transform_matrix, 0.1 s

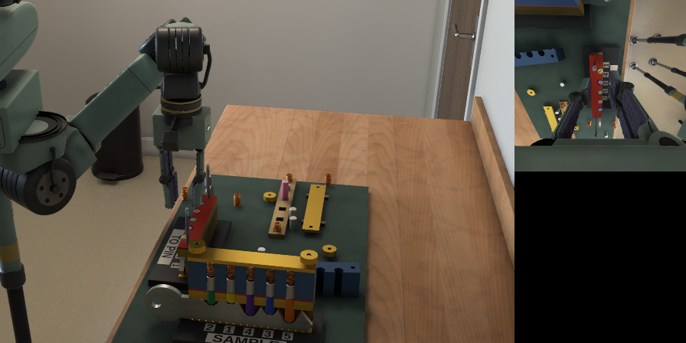R 509 -129 168, 0 0 -100, -99 14 0, 30. Base. Camera 616 -1220 744, 1 90 -44, 100 0 2
matrix: -0.144 -0.990 0.001 0.509 -0.990 0.144 -0.002 -0.129 0.001 -0.002 -1.000 0.168; gripper: 0.030
base: 0.000 0.000 0.000

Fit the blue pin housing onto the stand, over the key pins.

matrix: -0.060 -0.998 0.002 0.510 -0.998 0.060 -0.002 -0.129 0.002 -0.002 -1.000 0.181; gripper: 0.042
